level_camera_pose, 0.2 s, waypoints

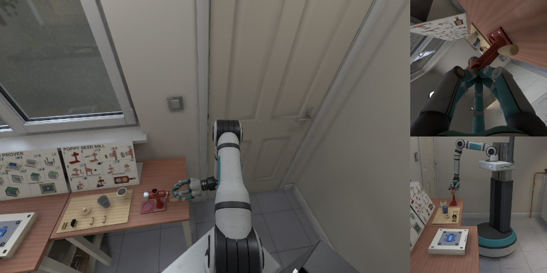R -162 866 510, -97 22 -10, 7 -12 -99, 14, tips 0 -14 147, 14 -4 146, 9 13 147, -9 13 147, -14 -4 146. Base. Camera 1731, 0 67 74, 100 0 0
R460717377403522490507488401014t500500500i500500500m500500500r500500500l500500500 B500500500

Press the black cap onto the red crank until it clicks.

R460716377403522490508489401000t500514492i484505490m488484488r512485489l516505490
